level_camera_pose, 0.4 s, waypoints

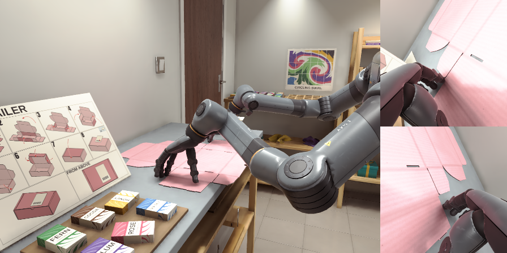R 143 361 1252, 6 97 25, -100 7 -2, 96, tips 17 -13 122, 29 107 123, 6 107 125, -18 107 121. L -37 361 833, -8 97 -23, 83 -6 -55, 96, tips 17 13 122, 29 -107 123, 6 -107 125, -18 -107 121. Base. Camera 1240, 0 24 97, 100 1 0
R536590563506597525400507498096t500500500i500500500m500500500r500500500 L491590458492597477583494445096t500500500i500500500m500500500r500500500 B500500500

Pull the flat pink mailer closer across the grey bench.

R548591560506597525400507498096i500498501 L501590452488597479568493427096i500502501
